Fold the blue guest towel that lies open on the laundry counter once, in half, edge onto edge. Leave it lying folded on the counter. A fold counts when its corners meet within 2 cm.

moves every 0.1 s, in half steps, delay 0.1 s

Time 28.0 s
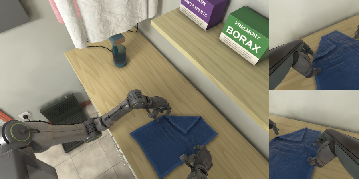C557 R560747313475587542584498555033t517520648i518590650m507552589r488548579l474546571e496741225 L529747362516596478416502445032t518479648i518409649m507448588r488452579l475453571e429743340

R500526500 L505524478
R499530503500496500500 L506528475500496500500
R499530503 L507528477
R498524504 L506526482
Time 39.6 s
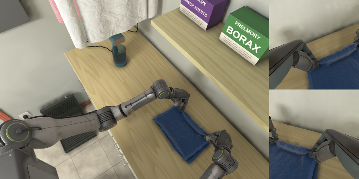C557 R590751335471587540582501557000t521540648i520559649m508554575r488551567l474550561e523712238 L561751377515596476417499444000t518458649i520440649m507446574r488449567l474450561e452723349

R524510511 L522510517
R511502507 L512502509
hold
R499498498
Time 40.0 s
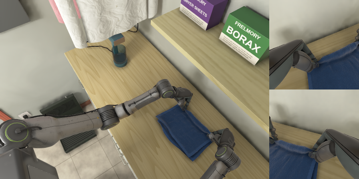C557 R594752337472587540582500557000t521540648i520559649m508554575r488551567l474550561e525707240 L564753379515596477417500444000t518458649i520440649m507446574r488449567l474450561e455720349

hold
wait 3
R494496499
hold
hold
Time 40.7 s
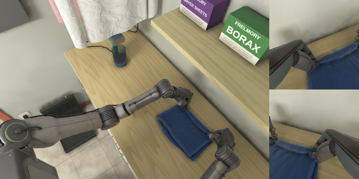C557 R594752337473587540582500557000t521540648i520559649m508554575r488551567l474550561e525708240 L564752379515596477418500443000t518458649i520440649m507446574r488449567l474450561e455720349

hold
R490494492 L490494492
R479488485 L479488485
R463478474 L465478474499502498500
R450466465502500499500 L453466466501504497500
